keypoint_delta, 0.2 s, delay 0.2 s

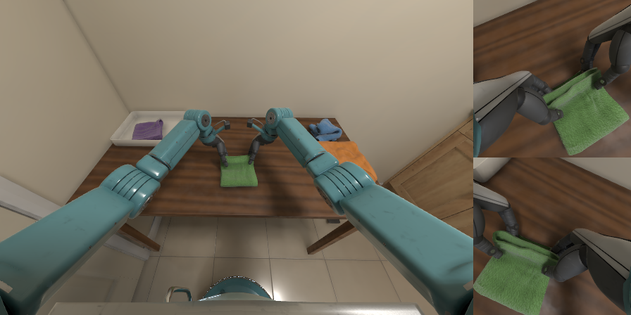R 58 511 434, -36 78 -51, 1 55 84, 14, tips 15 32 124, 21 62 125, 4 62 126. L -44 511 423, 36 77 -52, 0 -56 -83, 19, tips 15 -30 125, 21 -64 125, 4 -64 125. Base. Head 0 49. Camera 1354, 0 75 66, 100 0 0

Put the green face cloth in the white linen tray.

R500491495501510504501521548t500487500i500512500m500512500 L501491496500511505500519544t500511500i500489500m500489500 E501500
